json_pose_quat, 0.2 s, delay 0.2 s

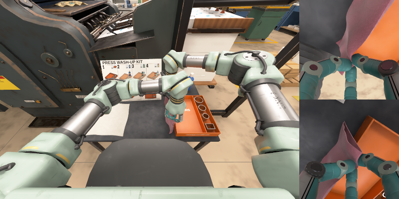R 570 -133 125, 0 -9 -100, -1 -100 9, 5, tips 0 1 140, 11 10 148, -10 11 148. L 391 -132 126, -2 -9 -100, 86 -50 3, 3, tips 0 12 147, 3 -3 141, -12 -4 148. Base. Head 0 48. Camera 105 -1 600, 66 0 -75, 0 -100 0
{"right": {"position": [0.570, -0.133, 0.125], "rotation": [0.046, 0.999, -0.003, -0.002], "gripper": 0.005, "thumb": [0.000, 0.001, 0.140], "index": [0.011, 0.010, 0.148], "middle": [-0.010, 0.011, 0.148]}, "left": {"position": [0.391, -0.132, 0.126], "rotation": [0.036, 0.866, 0.498, -0.032], "gripper": 0.003, "thumb": [0.000, 0.012, 0.147], "index": [0.003, -0.003, 0.141], "middle": [-0.012, -0.004, 0.148]}, "base": [0.000, 0.000, 0.000], "head": [0.001, 0.839]}

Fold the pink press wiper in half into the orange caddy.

{"right": {"position": [0.576, -0.206, 0.087], "rotation": [0.136, 0.991, 0.000, -0.003], "gripper": 0.004, "thumb": [0.000, 0.009, 0.135], "index": [0.009, 0.005, 0.147], "middle": [-0.009, 0.005, 0.147]}, "left": {"position": [0.397, -0.205, 0.090], "rotation": [0.118, 0.859, 0.493, -0.074], "gripper": 0.001, "thumb": [0.000, 0.010, 0.146], "index": [-0.005, 0.002, 0.136], "middle": [-0.008, -0.005, 0.147]}, "head": [0.001, 0.838]}
